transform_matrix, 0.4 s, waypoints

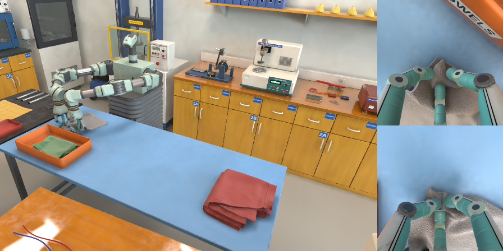R 588 -187 20, 1 0 -100, -98 20 -1, 6, tips 0 -5 145, 11 8 146, -13 7 145. L 598 -42 27, 0 0 -100, 91 -42 0, 23, tips 0 20 147, 17 -10 146, -17 -10 146. Base. Camera 1616 1232 940, -79 -36 -50, -45 89 5
right matrix: -0.203 -0.979 0.006 0.588 -0.979 0.203 -0.001 -0.187 -0.001 -0.006 -1.000 0.020; gripper: 0.006; thumb: 0.000 -0.005 0.145; index: 0.011 0.008 0.146; middle: -0.013 0.007 0.145
left matrix: 0.420 0.907 0.001 0.598 0.907 -0.420 -0.002 -0.042 -0.001 0.001 -1.000 0.027; gripper: 0.023; thumb: 0.000 0.020 0.147; index: 0.017 -0.010 0.146; middle: -0.017 -0.010 0.146
base: 0.000 0.000 0.000

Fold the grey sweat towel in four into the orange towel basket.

right matrix: -0.203 -0.979 0.005 0.588 -0.979 0.203 -0.002 -0.188 0.001 -0.005 -1.000 0.019; gripper: 0.036; thumb: 0.000 0.023 0.123; index: -0.026 -0.015 0.110; middle: 0.023 -0.013 0.113
left matrix: 0.396 0.918 -0.001 0.597 0.918 -0.396 0.000 -0.044 -0.001 0.000 -1.000 0.032; gripper: 0.033; thumb: 0.000 0.024 0.147; index: 0.021 -0.013 0.146; middle: -0.021 -0.012 0.146
